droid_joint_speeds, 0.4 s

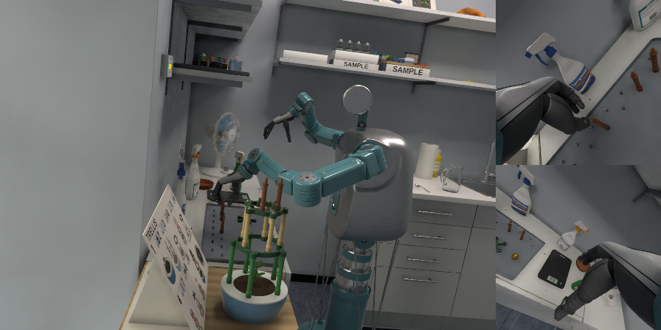R joints 86 66 -36 132 81 -107 55, 411 -290 347, 0 0 -100, 100 0 0, 96, tips 15 -12 123, 21 106 124, 4 106 125. L joints 73 42 -68 104 41 -76 56, 582 184 134, 4 0 -100, -100 5 -4, 20, tips 15 -29 124, 21 -64 125, 4 -65 126. Torso joints 283. Base. Camera 420 1710 607, 6 -98 -20, -99 -8 12

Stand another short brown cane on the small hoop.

[0.00, 0.00, 0.00, 0.00, 0.00, 0.00, 0.00, 0.00, 0.000, 0.000, 0.000, 0.000, 0.000, 0.000, 0.000, 0.000, 0.000, -0.18, -0.02, -0.05, -0.08, -0.18, 0.17, 0.04, 0.79, 0.000, 0.000, 0.000, 0.000, 0.000, 0.000, 0.000, 0.000, 0.000, 0.000, 0.000, 0.000, 0.000]
